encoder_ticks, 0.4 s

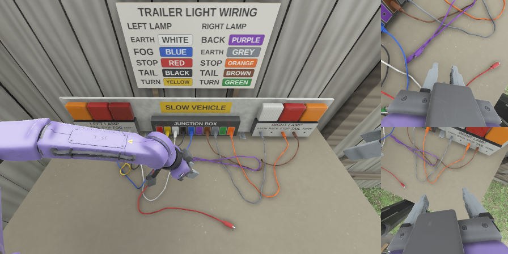R joints 126 101 90 121 -27 -127 38, 376 -406 302, 31 21 -93, 55 -84 0, 80. L joints 108 37 64 124 -86 -50 39, 426 -1 94, 23 -45 -87, -90 -43 -1, 30. Torso joints 744. Base. Head 0 46. Camera 130 1 620, 69 1 -72, 1 -100 0
3484,3197,3072,3424,1740,600,2477,80,3282,2474,2780,3458,1065,1485,2489,30,744,0,0,2048,2053,2575

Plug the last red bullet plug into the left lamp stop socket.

3484,3194,3075,3420,1745,595,2481,80,3187,2323,2857,3433,1225,1481,2089,30,741,0,0,2048,2053,2575
